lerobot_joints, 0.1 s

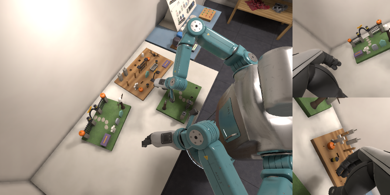R joints 124 34 -119 118 69 -96 102, 497 -237 110, -18 -30 -93, 89 -46 -2, 33, tips 15 23 124, 21 71 125, 4 71 126. L joints 136 38 -93 106 86 -85 68, 535 142 323, 0 0 -100, -100 0 0, 96, tips 15 12 123, 21 -106 124, 4 -106 125. Torso joints 205. Base. Camera 576 255 941, 2 -45 -89, -100 0 -2
{"right_j1.pos": 123.8, "right_j2.pos": 34.2, "right_j3.pos": -119.1, "right_j4.pos": 117.9, "right_j5.pos": 68.6, "right_j6.pos": -95.6, "right_j7.pos": 102.3, "right_grip.pos": 35, "right_thumb_x.pos": 15.0, "right_thumb_y.pos": 22.5, "right_thumb_z.pos": 124.4, "right_index_x.pos": 20.8, "right_index_y.pos": 70.7, "right_index_z.pos": 125.1, "right_middle_x.pos": 4.3, "right_middle_y.pos": 71.0, "right_middle_z.pos": 125.7, "left_j1.pos": 136.0, "left_j2.pos": 38.2, "left_j3.pos": -93.4, "left_j4.pos": 106.4, "left_j5.pos": 85.5, "left_j6.pos": -85.4, "left_j7.pos": 68.5, "left_grip.pos": 100, "left_thumb_x.pos": 15.2, "left_thumb_y.pos": 12.0, "left_thumb_z.pos": 123.1, "left_index_x.pos": 21.2, "left_index_y.pos": -105.7, "left_index_z.pos": 124.2, "left_middle_x.pos": 4.1, "left_middle_y.pos": -106.2, "left_middle_z.pos": 125.3, "t1.pos": 204.8, "forward.pos": 0.0, "left.pos": 0.0, "turn_left.pos": 0.0}

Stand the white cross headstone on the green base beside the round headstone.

{"right_j1.pos": 122.9, "right_j2.pos": 31.7, "right_j3.pos": -120.1, "right_j4.pos": 104.1, "right_j5.pos": 68.8, "right_j6.pos": -91.4, "right_j7.pos": 94.5, "right_grip.pos": 35, "right_thumb_x.pos": 15.0, "right_thumb_y.pos": 21.9, "right_thumb_z.pos": 124.1, "right_index_x.pos": 20.7, "right_index_y.pos": 71.1, "right_index_z.pos": 125.4, "right_middle_x.pos": 4.4, "right_middle_y.pos": 71.2, "right_middle_z.pos": 125.7, "left_j1.pos": 136.0, "left_j2.pos": 38.2, "left_j3.pos": -93.4, "left_j4.pos": 106.4, "left_j5.pos": 85.5, "left_j6.pos": -85.3, "left_j7.pos": 68.5, "left_grip.pos": 100, "left_thumb_x.pos": 15.2, "left_thumb_y.pos": 12.0, "left_thumb_z.pos": 123.1, "left_index_x.pos": 21.2, "left_index_y.pos": -105.7, "left_index_z.pos": 124.2, "left_middle_x.pos": 4.1, "left_middle_y.pos": -106.2, "left_middle_z.pos": 125.3, "t1.pos": 205.1, "forward.pos": 0.0, "left.pos": 0.0, "turn_left.pos": 0.0}
